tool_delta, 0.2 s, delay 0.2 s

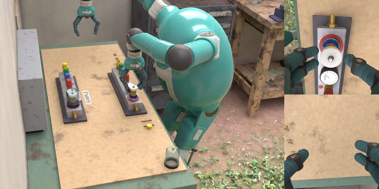R -256 772 1878, 0 100 0, -97 0 -25, 74, tips 0 -46 145, 12 45 146, -12 45 147. L 0 848 1467, 0 100 0, -96 0 -28, 40, tips 0 29 146, 12 -28 147, -12 -29 147. Base. Camera 973, 2 52 85, 100 -5 0

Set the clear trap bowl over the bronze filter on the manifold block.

R500500500500500500501i500501500m500501500 L549495481500500500520t500511500i500490500m500490500 B500500500
